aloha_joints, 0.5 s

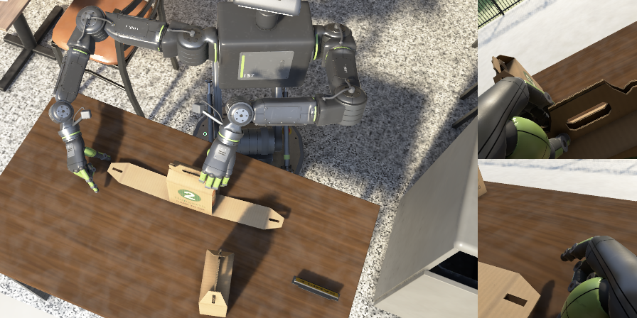R joints 90 111 -108 94 149 -39 -28, 355 -522 25, 25 61 -75, 96 -25 11, 72, tips 15 -12 123, 16 106 124, 6 43 74, -10 40 66, -21 39 59. L joints 110 -2 -87 85 -108 71 -103, 459 -198 207, 4 -20 -98, -93 34 -10, 6, tips 15 -39 123, 21 -60 125, 4 -60 125, -12 -62 121, -27 -59 109. Torso joints 271. Base. Camera 1039 -216 1511, -43 8 -90, 7 100 5
[1.925, -0.043, -1.514, 1.491, -1.889, 1.238, -1.792, 0.06, 0.015, -0.039, 0.123, 0.021, -0.060, 0.125, 0.004, -0.060, 0.125, -0.012, -0.062, 0.121, -0.027, -0.059, 0.109, 1.568, 1.940, -1.877, 1.638, 2.595, -0.684, -0.480, 0.75, 0.015, -0.012, 0.123, 0.016, 0.106, 0.124, 0.006, 0.043, 0.074, -0.010, 0.040, 0.066, -0.021, 0.039, 0.059, 0.271, 0.000, 0.000, 0.000]

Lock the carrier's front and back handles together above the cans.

[1.917, -0.042, -1.517, 1.493, -1.890, 1.234, -1.790, 0.00, 0.018, -0.063, 0.112, 0.021, -0.046, 0.119, 0.004, -0.051, 0.121, -0.012, -0.060, 0.120, -0.028, -0.057, 0.109, 1.569, 1.940, -1.878, 1.638, 2.595, -0.684, -0.481, 0.75, 0.015, -0.013, 0.122, 0.016, 0.106, 0.124, 0.006, 0.044, 0.073, -0.010, 0.040, 0.066, -0.021, 0.039, 0.059, 0.271, 0.000, 0.000, 0.000]
